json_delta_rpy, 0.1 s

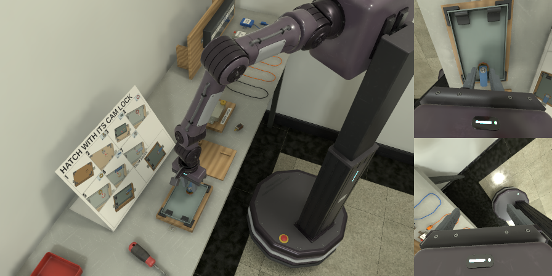R 375 -398 1038, 0 0 -100, -100 0 0, 110. L 119 608 917, -1 1 -100, 94 35 0, 30. Base. Camera -464 971 2025, 51 -38 -78, -60 -80 1

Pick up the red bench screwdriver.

{"left": {"position": {"x": 0.3, "y": 0.0, "z": 15.6}}}
